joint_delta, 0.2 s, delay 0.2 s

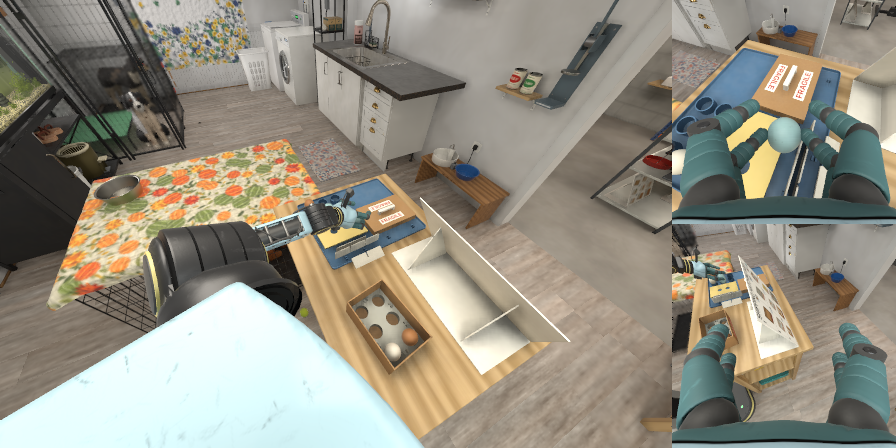R joints 12 41 22 113 -87 90 -127, 476 -286 392, 47 73 -49, 84 -54 -2, 112, tips 19 -66 131, 19 66 131, -19 66 131, -19 -66 131. L joints -27 44 10 113 14 -34 125, 491 433 152, 83 15 -54, 17 -99 -1, 50, tips 18 33 131, 19 -33 131, -19 -26 131, -19 27 131. Torso joints 849. Base. Head 52 49. Camera 101 61 706, 41 52 -75, 78 -62 0

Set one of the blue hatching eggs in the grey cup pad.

L440395438660367434500501t500500500i500500501m500508498r500491498 B500500500
